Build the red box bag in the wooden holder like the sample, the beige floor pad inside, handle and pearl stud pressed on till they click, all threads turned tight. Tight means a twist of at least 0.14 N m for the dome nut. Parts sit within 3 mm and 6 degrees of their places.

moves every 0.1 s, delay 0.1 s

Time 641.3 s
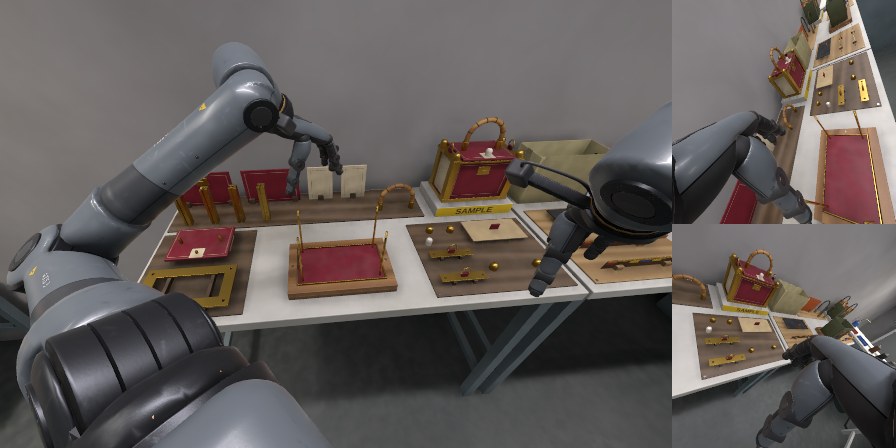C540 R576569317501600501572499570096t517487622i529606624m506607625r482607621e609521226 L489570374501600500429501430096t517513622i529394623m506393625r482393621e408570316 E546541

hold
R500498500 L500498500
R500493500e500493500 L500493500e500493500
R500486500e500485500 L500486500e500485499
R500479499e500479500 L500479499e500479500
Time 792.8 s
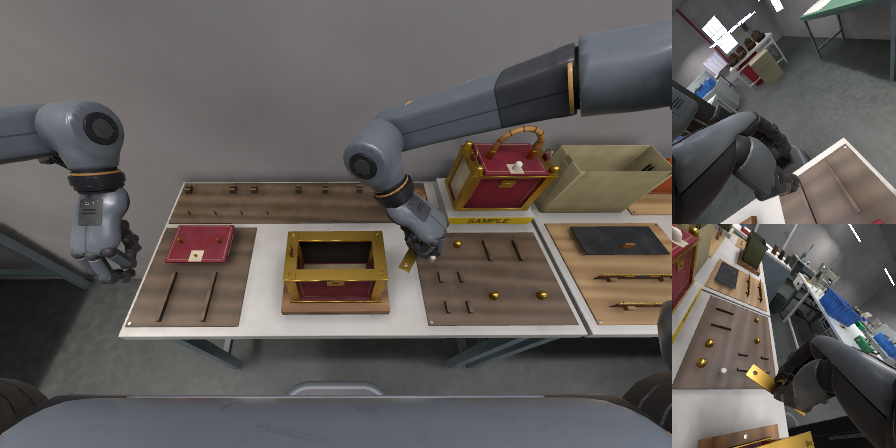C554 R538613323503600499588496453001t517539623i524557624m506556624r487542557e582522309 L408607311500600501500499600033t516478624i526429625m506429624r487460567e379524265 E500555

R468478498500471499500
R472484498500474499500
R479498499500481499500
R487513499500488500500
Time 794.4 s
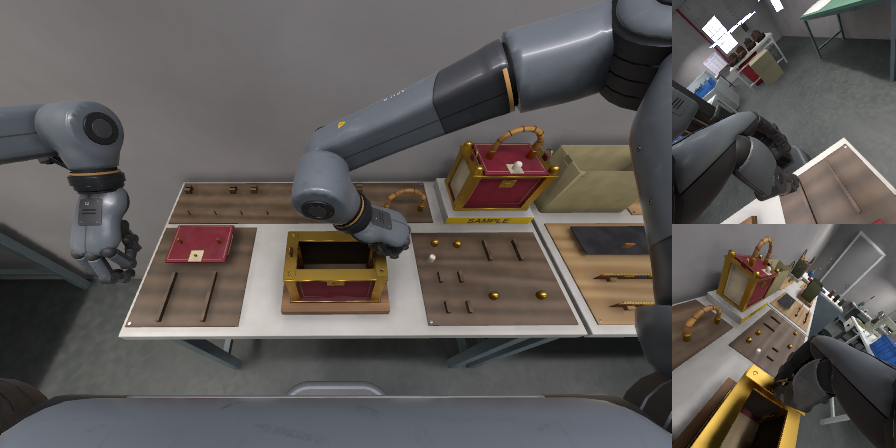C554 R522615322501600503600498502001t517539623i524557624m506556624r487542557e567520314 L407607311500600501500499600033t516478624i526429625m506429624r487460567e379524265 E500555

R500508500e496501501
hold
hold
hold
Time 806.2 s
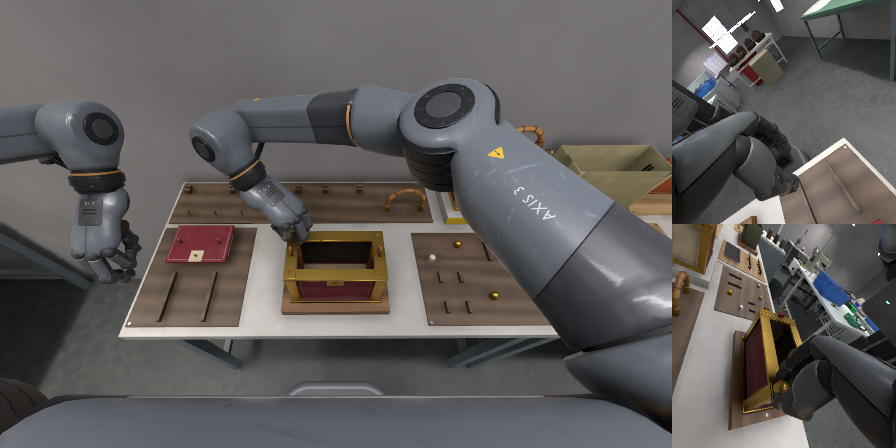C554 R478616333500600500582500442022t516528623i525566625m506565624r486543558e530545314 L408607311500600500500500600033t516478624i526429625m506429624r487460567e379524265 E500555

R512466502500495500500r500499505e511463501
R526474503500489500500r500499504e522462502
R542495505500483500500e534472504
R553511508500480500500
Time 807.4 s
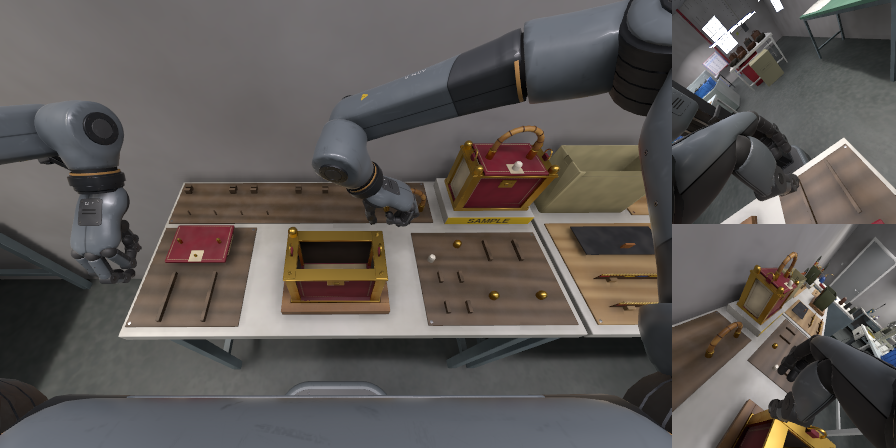C554 R530617341500600501599500512037t516520623i526574625m506574624r487540566e572521313 L407607311500600501500499600033t516478624i526429625m506429624r487460567e379524265 E500555

R553521507500478500500
R553521507500478499500
R552522507500478499500
R552522507500478500500
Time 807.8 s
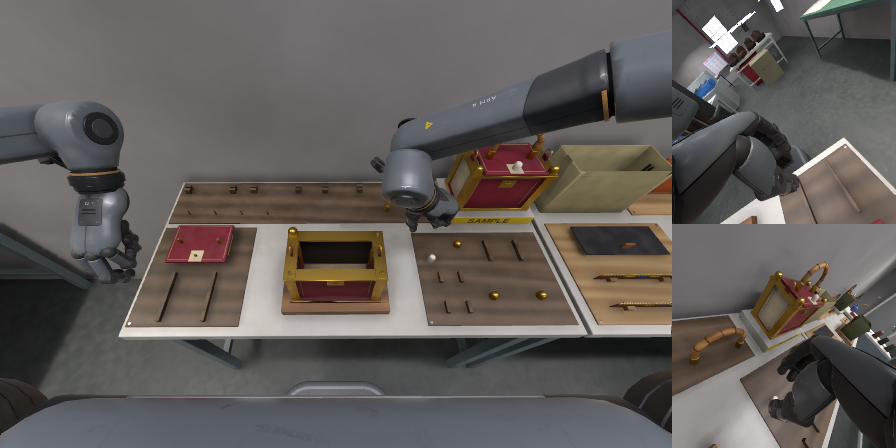C554 R553626345500600500590500544037t516520623i526574625m506574624r487540566e589520305 L407607311500600501500499600033t516478624i526429625m506429624r487460567e379524265 E500555

R552522507501478500500e542511470
R547524506501480500500e536515473
R538529504500484500500e524517482
R525529504500490500500
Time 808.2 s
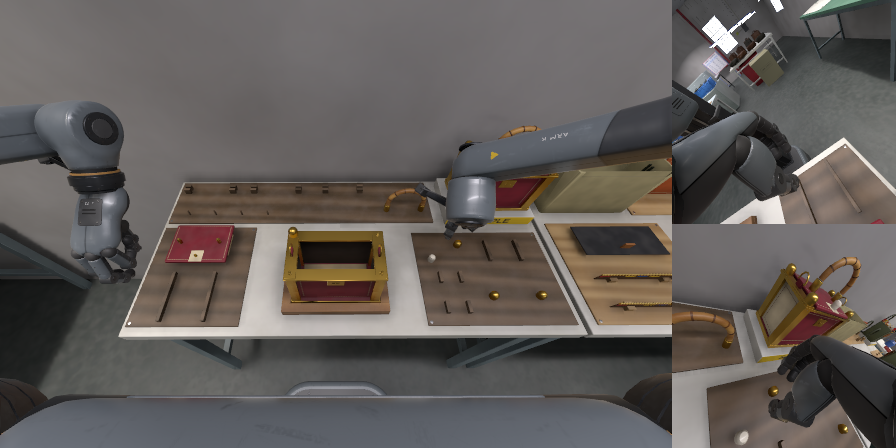C554 R574636348500600500571500571037t516520623i526574625m506574624r487540566e605524294 L407607311500600501500499600033t516478624i526429625m506429624r487460567e379524265 E500555

R511525502501496500500
R502517501
hold
hold
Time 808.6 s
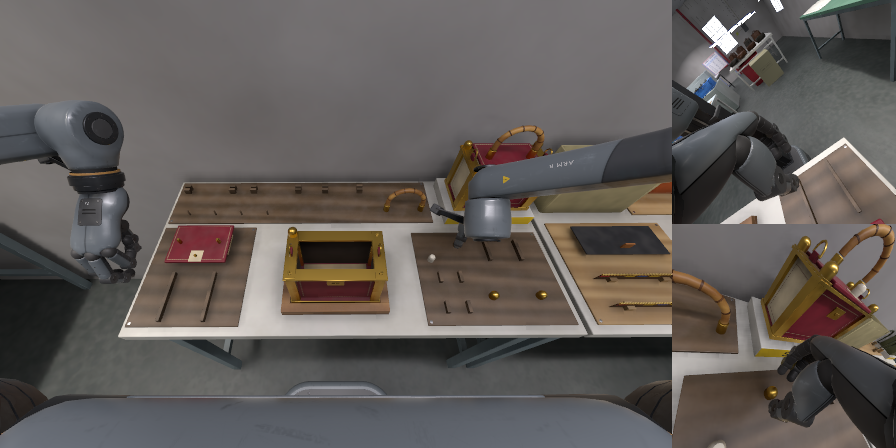C554 R581646349500600501564499577037t516520623i526574625m506574624r487540566e608529294 L407607311500600501500499600033t516478624i526429625m506429624r487460567e379524264 E500555

R500499500500500500500
R500500500
hold
R500504500t501505500i500495500m500495500
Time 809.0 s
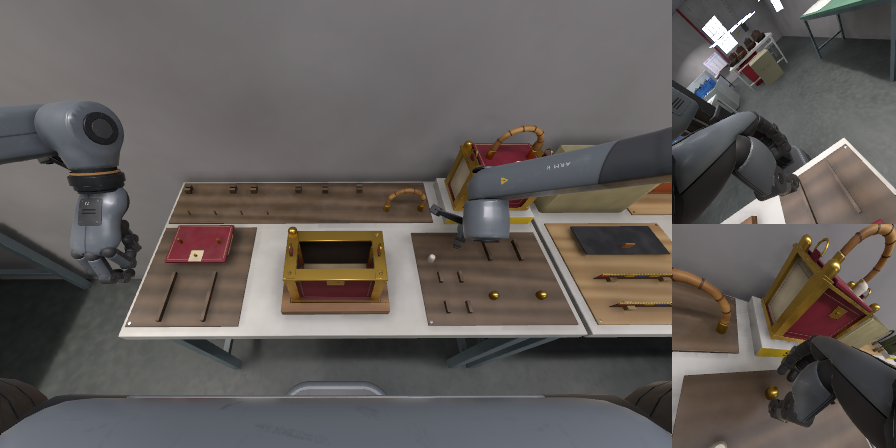C554 R581647349500600501564499577037t516520623i526574625m506574624r487540566e607530294 L407607311500600501500499600033t516478624i526429625m506429624r487460567e379524265 E500555

R500509500t501511500i499489500m500489500
R500513499t500511500i499488500m500488500
R500514500i500495500m500496500
R499511500t501509498i500495499m500496499r500500499
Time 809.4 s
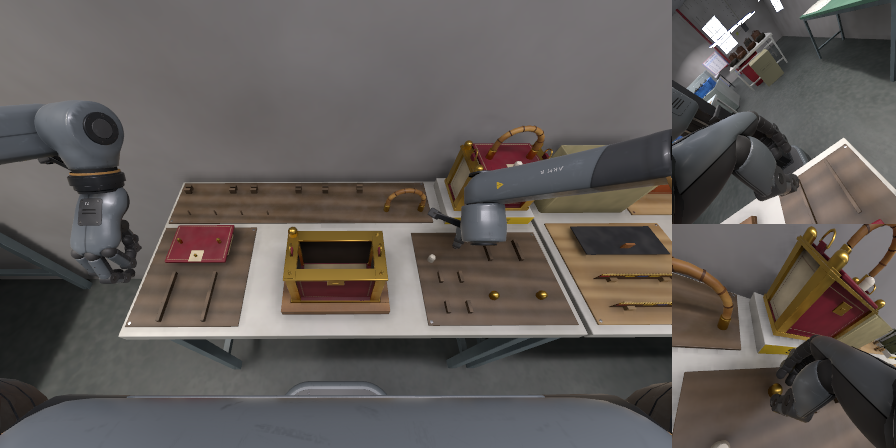C554 R581650349500600501564499577019t517529623i525565625m506564625r487540566e606532296 L407607311500600501500499600033t516478624i526429625m506429624r487460567e379524265 E500555

R499505500t500499500i500498500m500498500r500500501
R500501500t501507498i500494498m500495498r500501500
Rt503522492i499487496m500489495r500501498
Rt505536483i499481493m500484492r500500497
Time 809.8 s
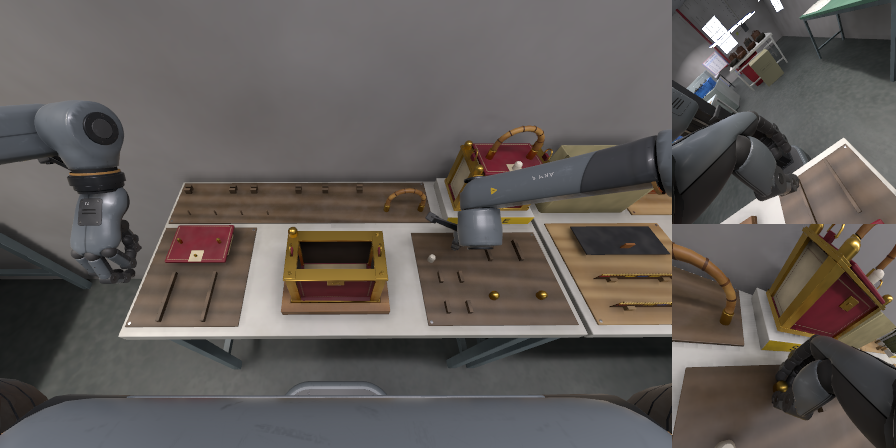C554 R581653349500600501564499577014t517531623i525562625m506561624r487540566e606534297 L408607311500600501500499600033t516478624i526429625m506429624r487460567e379524265 E500555

Rt504533484i499483493r500500497
Rt504531486i499482493r500500497
Rt504527488i499483494m500486494r500500497
R501500500t504525489i499485494m500487494r500500497
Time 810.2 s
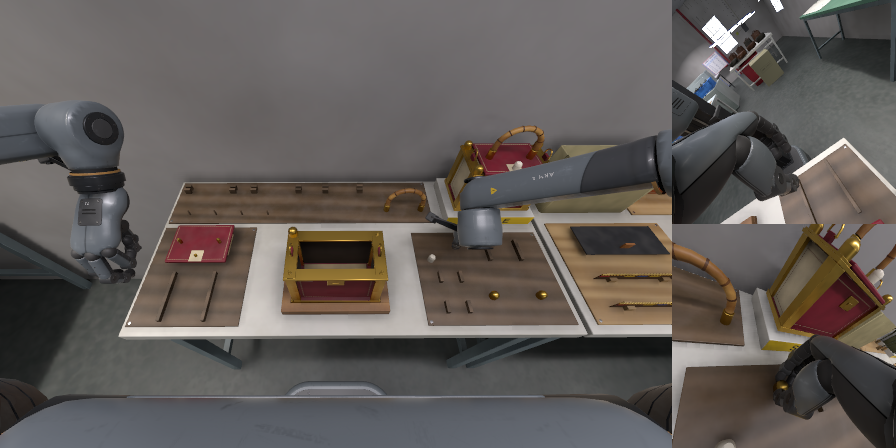C554 R581653349500600501564499577010t516535622i525561624m506561624r487541563e606534297 L408607311500600501500499600033t516478624i526429625m506429624r487460567e379524265 E500555

R501498500t504522491i499487495m500489495r500500497
R501492500t503519493i499488496m500490496
R500483500t503517494i499489496m500491496r500501497
R495472499t502516495i499490497m500492497
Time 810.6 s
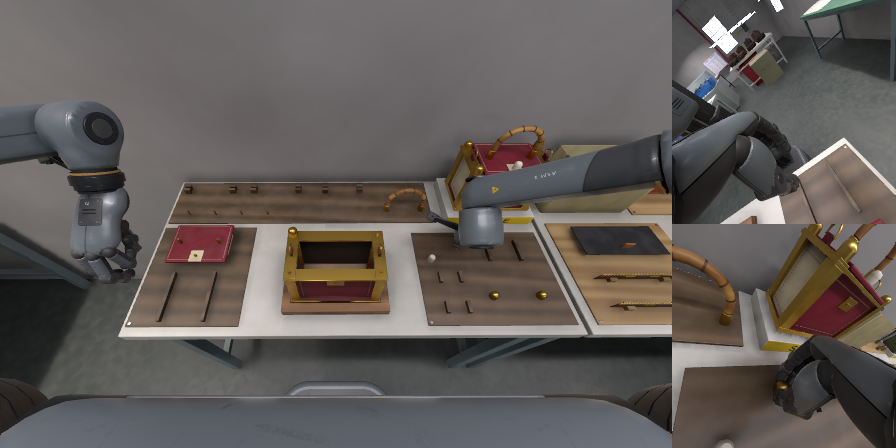C554 R581651349500600501564499577010t516534622i525561624m506561624r487541559e606533296 L407607311500600500500500600033t516478624i526429625m506429624r487460567e379524264 E500555

R488462496500501500500t502515495i499491497
R477458492500502500500t502514495m500493497r500501499e500476491
R466461487500503500500i499492497
R458466485499504500500
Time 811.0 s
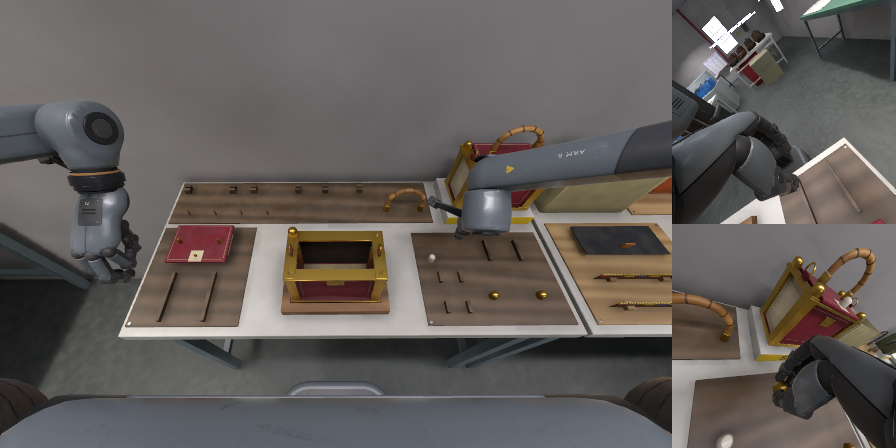C554 R576637347500600501565499576011t516533623i525561625m506560624r487542557e608524291 L407607311500600501500499600033t516478624i526429625m506429624r487460567e379524265 E500555

R456468484499505500500t502516495i499491497
R456468484500505500500t503518494i499490497m500492497
R455468484500504500500t503519493m500491496
R455469484500504500500
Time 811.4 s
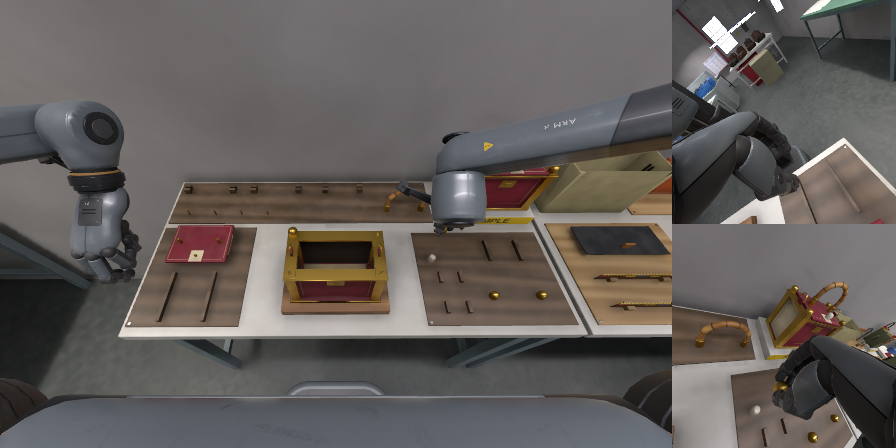C554 R558622340500600501570499572011t516533623i525561624m506560624r486542556e603518294 L407607311500600500500500600033t516478624i526429625m506429624r487460567e379524265 E500555

R455469484499504500500t502518494m500492496
R453472484499504500500e467487517
R451475483500504500500t502517495m500492497
R450480482500504500500
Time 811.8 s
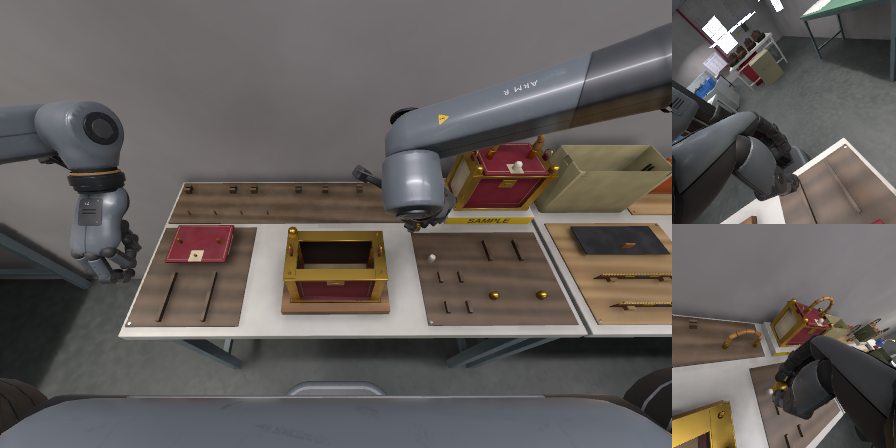C554 R538609333500600501574499567011t516533623i525561625m506560624r486542556e591513301 L407607311500600501500499600033t516478624i526429625m506429624r487460567e379524265 E500555

R449486482499504500500t502516495i499491497m500493497
R447491482499504500500t502514495i499492497
R446496481500505500500t502513495m500494497
R447499481500505501500t502512496i499493498m500495498
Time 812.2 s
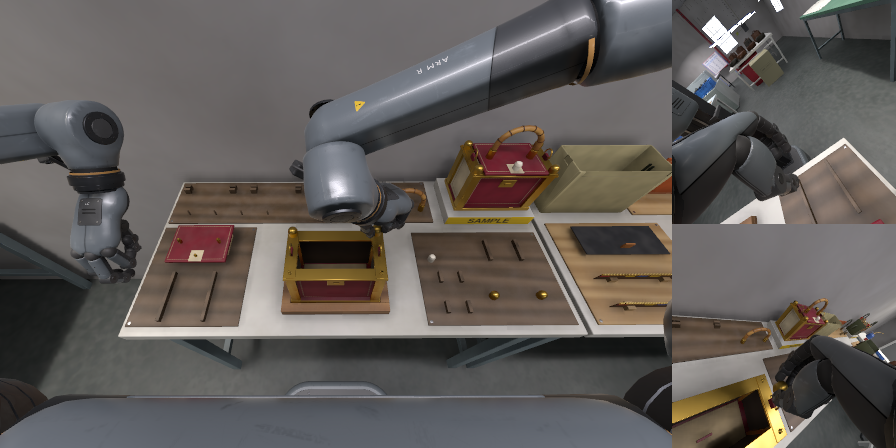C554 R516602325501600501578499563011t516533623i525561625m506560624r486542556e572512309 L407607311500600501500499600033t516478624i526429625m506429624r487460567e379524265 E500555

R447500481500504501500t502514496e446507507
R451500482500503500500t503517494i499491497m500493497
R458500484500503500500
R465502487500503501500
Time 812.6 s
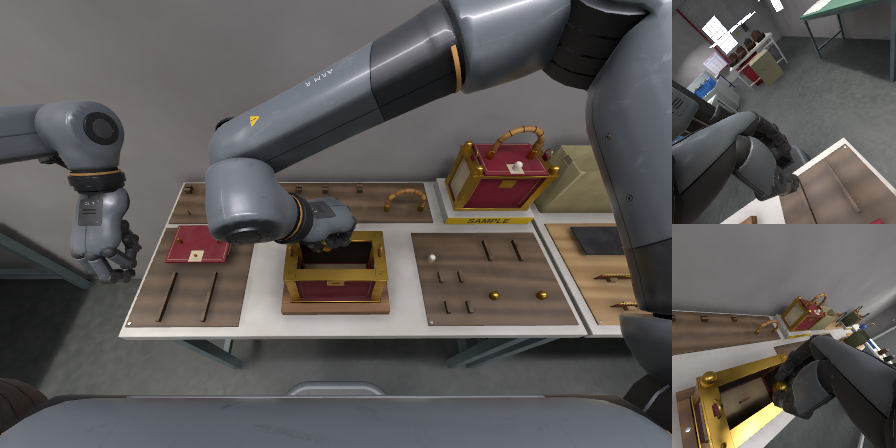C554 R493602316501600501582499557011t517533623i525561625m506560624r486542556e548515313 L408607311500600501500499600033t516478624i526429625m506429624r487460567e379524265 E500555

R470506489500502501500t502516495
R477511492500501501500
R484518495500501501500
R491521497
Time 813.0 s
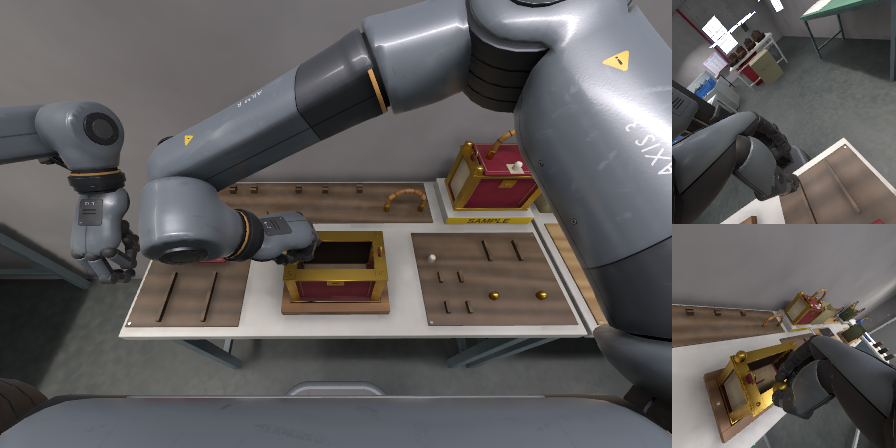C554 R480605312500600501584499554011t517533623i525561625m506560624r486542556e535520312 L408607311500600501500499600033t516478624i526429625m506429624r487460567e379524265 E500555

R497521499t502515495i499492497m500494497
R500516500
R501507500t502514495
Rt502515495
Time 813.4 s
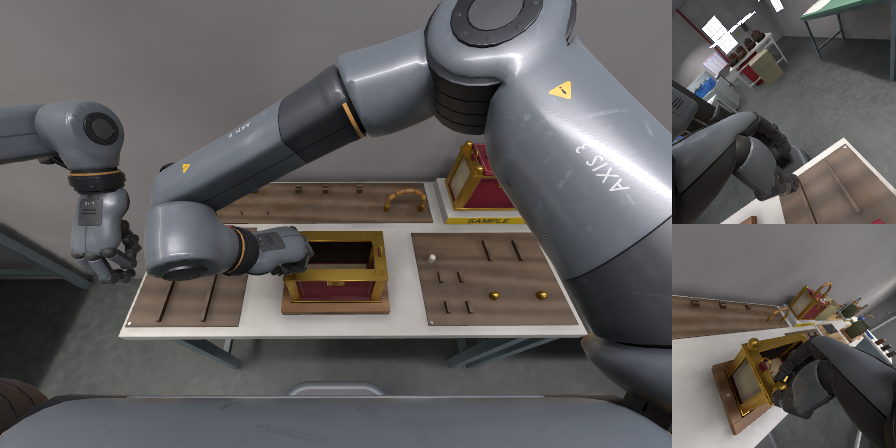C554 R477613311500600501584500554011t517533623i525561624m506560624r486542556e531525312 L408607311500600501500499600033t516478624i526429625m506429624r487460567e379524265 E500555

Rt502516495i499491497
Rt502518494m500493497
R500500500i499490497
R500501500
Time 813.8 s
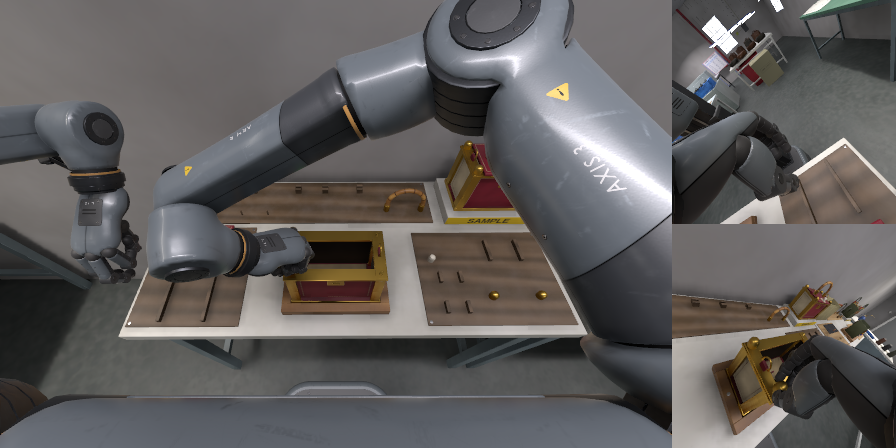C554 R478614311500600501584500554011t517533623i525561624m506560624r486542556e531525312 L407607311500600501500499600033t516478624i526429625m506429624r487460567e379524265 E500555

R499503500t502517494
R499504499
R500504499
R501504500
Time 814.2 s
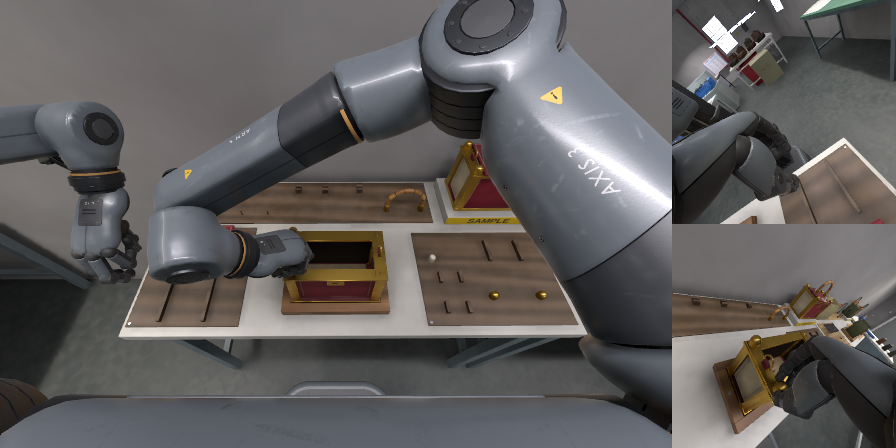C554 R477615311500600501584500554011t516533623i525560625m506560624r486542556e530526312 L407607311500600501500499600033t516478624i526429625m506429624r487460567e379524265 E500555

R501503500t502516495i499491497
hold
R500501500500507500500
R500501500500520500500
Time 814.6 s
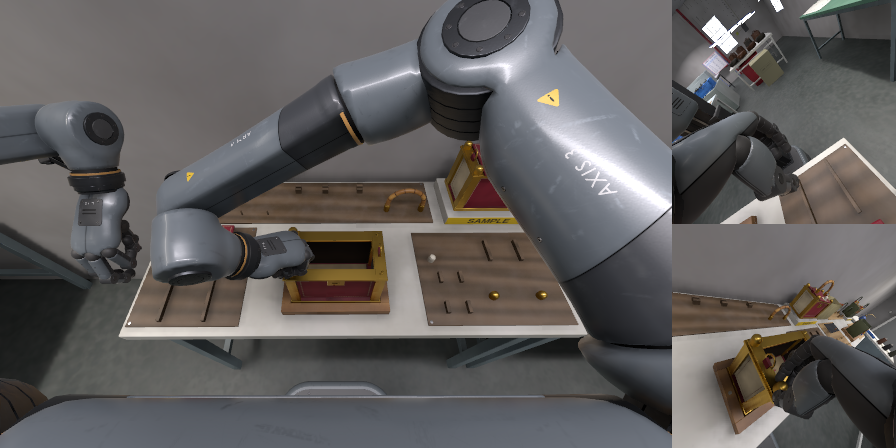C554 R477616311500600501585500553011t516533623i525561625m506560624r486542556e530526312 L407607311500600501500499600033t516478624i526429625m506429624r487460567e379524265 E500555

R501501500500534500500
R501501501500546500500
R501501501500552500500t503515495m500494498
R501501501500554500500
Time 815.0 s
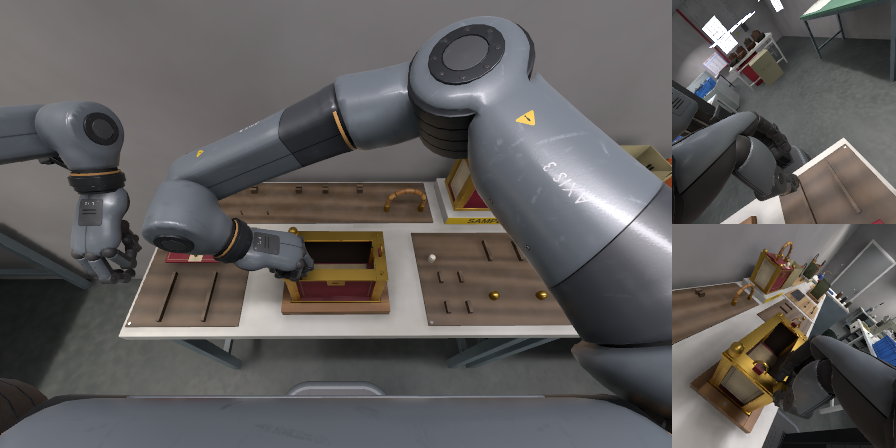C554 R478616311500600501600500501011t516533623i525561625m506561624r486542556e530532313 L408607311500600501500499600033t516478624i526429625m506429624r487460567e380524265 E500555

R502501501500554500500
R502501501499555500500m500493497
R502501501499555500500
R501501501500555500500
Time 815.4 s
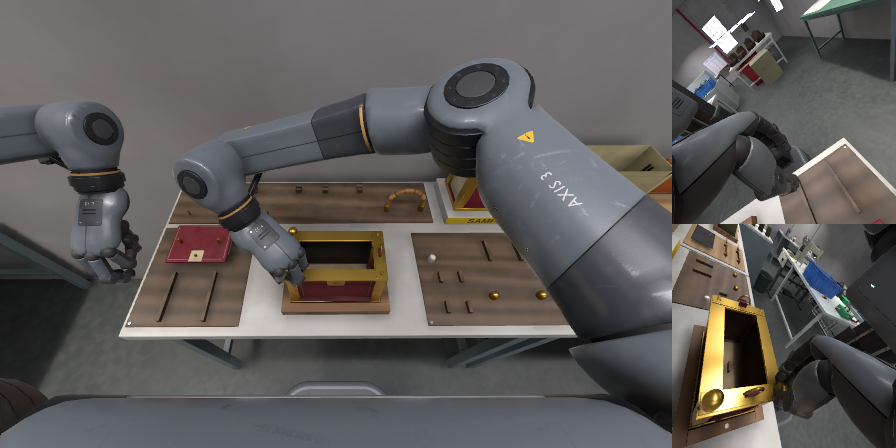C554 R478616311500600501571501429011t516533623i525561625m506561624r486542556e536541316 L408607311500600501500499600033t516478624i526429625m506429624r487460567e380524265 E500555

R501501501500554500500
R501501500500555500500e546506503
R501501500500555500500
R501501500499555501500
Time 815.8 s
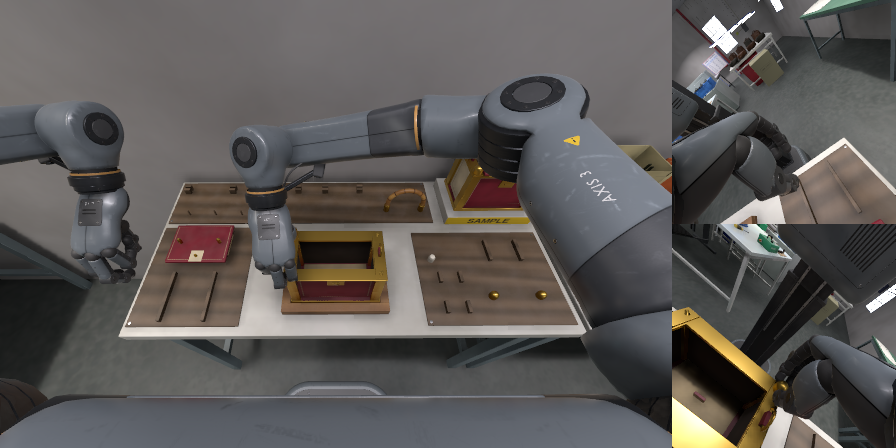C554 R478616311500600502499502400011t516534623i525561625m506561624r486542556e553546318 L407607311500600501500499600033t516478624i526429625m506429624r487460567e379524265 E500555

R501501500499555501500
R501501500500555500500
R501501500500555500500e538482489
R500501500500554501500
